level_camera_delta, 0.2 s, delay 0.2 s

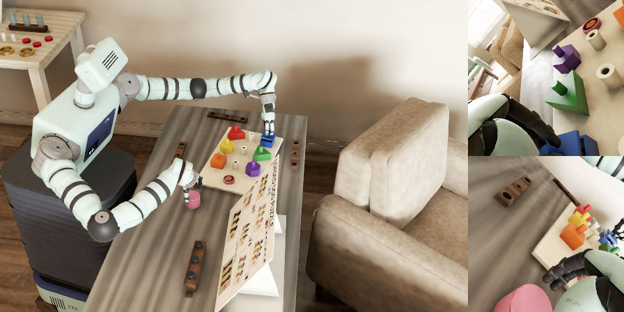R -137 1211 1324, 0 100 0, 36 0 93, 65, tips 13 1 105, 17 78 106, 3 79 105. L 139 1185 1653, 2 100 -1, -20 2 98, 8, tips 13 -28 105, 18 -47 105, 3 -50 105. Base. Camera 1260, 0 62 78, 100 -1 0

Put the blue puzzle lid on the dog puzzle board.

R500516500500500500498t500502500i500499500m500497500 L499512500499499499492t499493498i500503499m501505498 B500500500
